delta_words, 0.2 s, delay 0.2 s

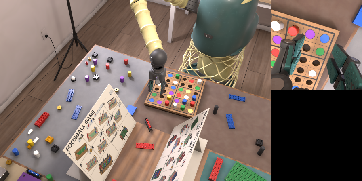R 111 1239 1088, 1 100 -1, -94 1 35, 56. Base. Camera 1373, 0 76 65, 100 1 0

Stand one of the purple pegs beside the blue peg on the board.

R left 97 away 41 tipaway 0 B500500500
